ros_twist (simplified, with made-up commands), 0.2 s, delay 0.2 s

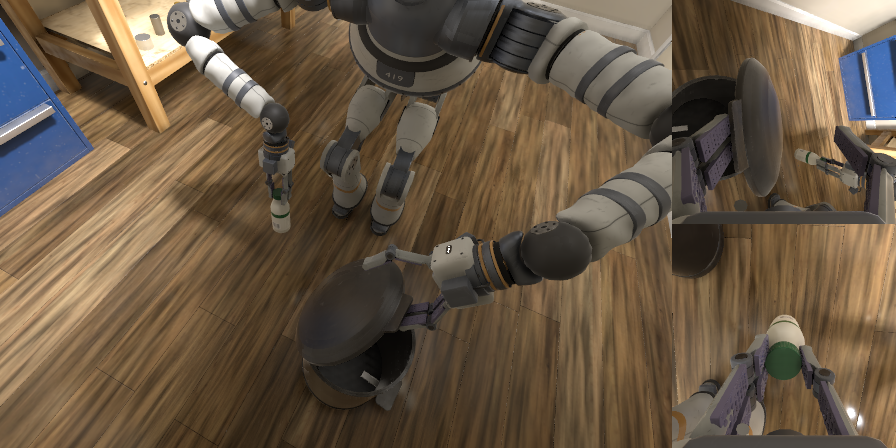R 303 -199 323, 18 9 -98, 7 -99 -8, 33. L 561 171 578, 27 -65 -71, -19 -76 62, 104. Camera 787 142 1046, -54 -17 -83, -43 90 9

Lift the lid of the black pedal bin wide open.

right_twist: {linear: {x: 0.049, y: 0.194, z: 0.134}, angular: {x: 0.08, y: -0.11, z: -0.05}}
right_gripper: {position: 0.028}
left_twist: {linear: {x: -0.019, y: -0.219, z: 0.079}, angular: {x: 0.15, y: 0.34, z: -0.03}}
left_gripper: {position: 0.104}
